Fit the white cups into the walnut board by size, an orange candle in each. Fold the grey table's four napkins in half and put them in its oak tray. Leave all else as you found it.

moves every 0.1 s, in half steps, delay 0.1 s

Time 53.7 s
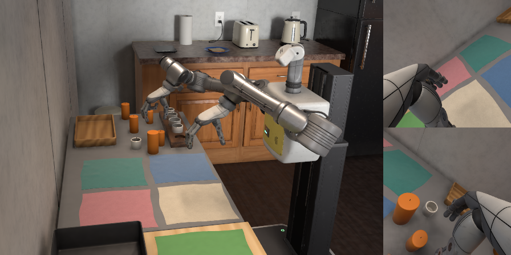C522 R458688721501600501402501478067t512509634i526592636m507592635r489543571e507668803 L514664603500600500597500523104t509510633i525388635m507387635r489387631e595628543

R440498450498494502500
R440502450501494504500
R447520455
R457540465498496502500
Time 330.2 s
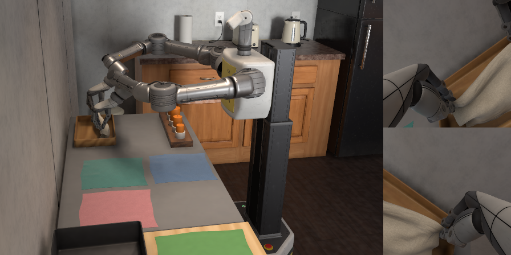C522 R378697769490599497403490477000t517543634i526553636m505553634r489551631e452627848 L395699721490599498597510523000t517459634i526446636m509446635r489448632e474640655

R487512496t505540478 L484514493t505461479
R487512496t505540478 L484514493t505461479
R489512494t505540478 L485514495t505461479
R489510496t505540478 L487512496t505461479
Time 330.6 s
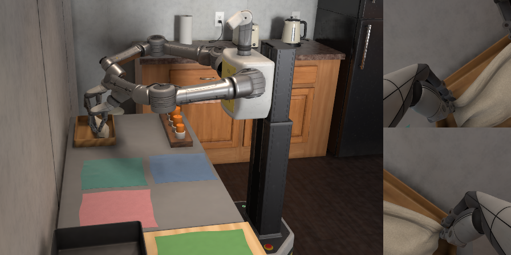C522 R374700768490599497403489477000t517543634i526553636m505553634r489551631e451629846 L390704719490599498597510523000t517459634i526446636m509446635r489448632e474642657

R491510496t505540478 L489512496t505461479
R491508496t505540478 L489510496t505461479
R493506495t505540478 L491508496t505461479
R493504497t505540478 L493508495t505461479
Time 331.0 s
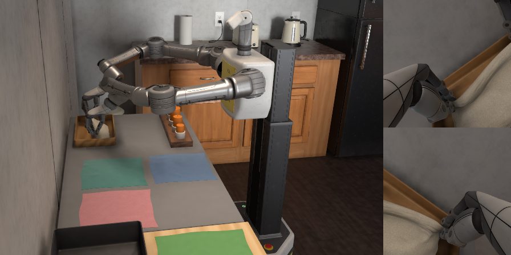C522 R371703767490599497403489477000t517543634i526553636m505553634r489551631e449631844 L387706719490599498597510523000t517459634i526446636m509446635r489448632e473643659

R496504499t505540478 L495506497t505461479
R498502498t505540478 L495504497t505461479
R499502496t505540478 L498502498t505461479
R499500496t505540478 L500502498t505461479
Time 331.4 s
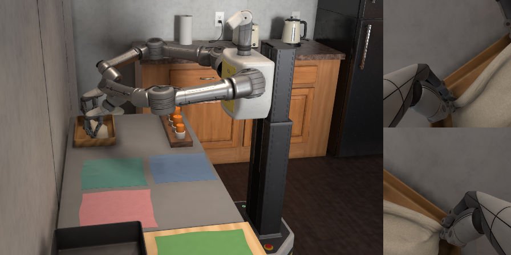C522 R370704767490599497403489477000t517543634i526553636m505553634r489551631e449632843 L385708718490599498597510523000t517459634i526446636m509446635r489448632e473644660

Rt505540478 Lt505461479
Rt505540478 L502498498t505461479
Rt505540478 Lt505461479
Rt505540478 Lt505461479
Rt505540478 Lt505461479
R502498500t505540478 L502498498t505461479
R502500500t505540478 L500500498t505461479
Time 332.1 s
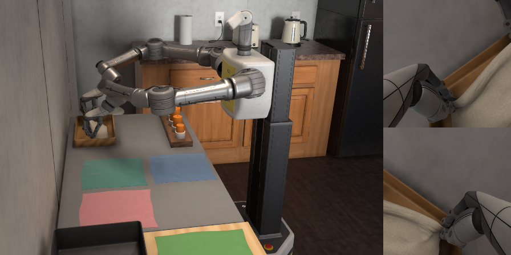C522 R369705767489599497403489477000t517543634i526553636m505553634r489551631e449632842 L385709718490599498597510523000t517459634i526446636m509446635r489448632e473645660

R502502500t505540478 L498500498t505461479
R502504498t505540478 L495500497t505461479
R502504498t505540478 L493500495t505461479
R502506498t505540478 L491502496t505461479
